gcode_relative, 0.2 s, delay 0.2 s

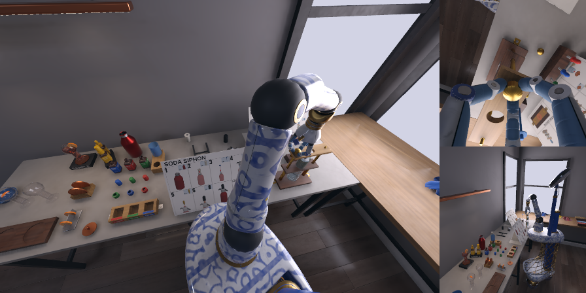R 182 -421 278, 0 -1 -100, 91 -41 0, 20, tips 0 -18 146, 16 9 146, -15 9 146. Base. Camera 6 109 789, 56 -35 -75, -53 -85 0

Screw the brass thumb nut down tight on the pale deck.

G91 G1 X0.2 Y-0.2 Z-0.6 A0.0 B0.0 C-24.9 S5.1
